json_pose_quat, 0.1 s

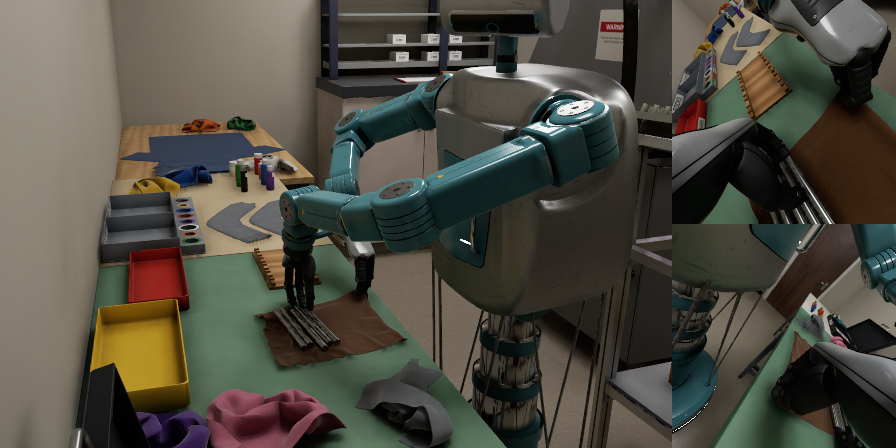R 288 -135 21, 0 6 -100, 5 100 6, 0, tips 11 53 119, 21 45 122, 3 57 126. L 430 -83 27, -4 30 -95, -13 94 30, 46, tips 15 -17 124, 21 -78 125, 4 -78 125. Base. Camera 712 1114 589, -27 -91 -31, -96 28 0
{"right": {"position": [0.288, -0.135, 0.021], "rotation": [0.002, 0.023, 0.999, 0.029], "gripper": 0.000, "thumb": [0.011, 0.053, 0.119], "index": [0.021, 0.045, 0.122], "middle": [0.003, 0.057, 0.126]}, "left": {"position": [0.430, -0.083, 0.027], "rotation": [0.011, 0.066, -0.986, -0.154], "gripper": 0.046, "thumb": [0.015, -0.017, 0.124], "index": [0.021, -0.078, 0.125], "middle": [0.004, -0.078, 0.125]}, "base": [0.000, 0.000, 0.000]}

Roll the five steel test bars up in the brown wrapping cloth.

{"right": {"thumb": [0.018, 0.068, 0.110], "index": [0.020, 0.035, 0.116], "middle": [0.004, 0.044, 0.120]}, "left": {"position": [0.429, -0.076, 0.027], "thumb": [0.015, -0.016, 0.125]}}
